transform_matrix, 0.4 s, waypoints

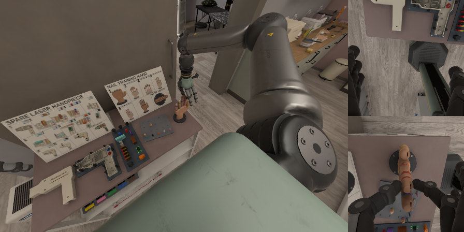R 533 -424 214, -6 -1 -100, -100 -7 6, 13, tips 0 -14 144, 23 78 145, 0 16 146, -23 78 145. L 427 339 390, 0 0 -100, 0 -100 0, 126, tips 0 76 145, 23 -74 147, 0 -74 147, -23 -74 147. Base. Head -35 53. Camera 115 -42 746, 49 -34 -80, -57 -82 0
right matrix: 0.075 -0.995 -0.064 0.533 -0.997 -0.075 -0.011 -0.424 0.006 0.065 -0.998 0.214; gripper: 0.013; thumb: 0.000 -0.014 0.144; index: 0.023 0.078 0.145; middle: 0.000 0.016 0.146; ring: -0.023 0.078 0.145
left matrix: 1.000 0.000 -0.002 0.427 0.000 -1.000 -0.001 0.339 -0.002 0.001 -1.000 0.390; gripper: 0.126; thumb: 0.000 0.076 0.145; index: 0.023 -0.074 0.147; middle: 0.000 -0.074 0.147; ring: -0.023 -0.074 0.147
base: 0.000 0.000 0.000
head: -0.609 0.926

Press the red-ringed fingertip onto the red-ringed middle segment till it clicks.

right matrix: 0.074 -0.995 -0.065 0.532 -0.997 -0.074 -0.010 -0.424 0.005 0.066 -0.998 0.212; gripper: 0.016; thumb: 0.000 -0.016 0.143; middle: 0.000 0.018 0.146
left matrix: 1.000 0.000 0.000 0.427 0.000 -1.000 -0.001 0.339 0.000 0.001 -1.000 0.390
